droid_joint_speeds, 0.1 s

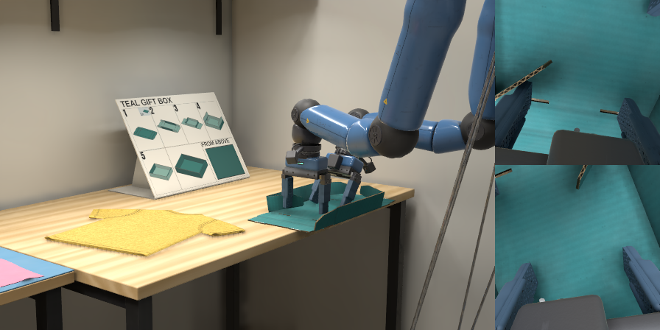R joints 3 -2 98 28 -89 -75, 454 -129 20, 14 46 -88, 96 -29 0, 94. L joints -31 14 84 0 -98 -66, 463 -10 30, 1 0 -100, -99 11 -1, 94. Torso joints 699. Base. Camera -302 1498 414, 52 -84 -17, -85 -53 0

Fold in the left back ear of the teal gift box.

[0.00, 0.00, 0.00, 0.00, 0.00, 0.00, 0.00, 0.06, -0.03, 0.04, 0.00, -0.01, -0.06, 0.00, 0.000, 0.000, 0.000, 0.00]
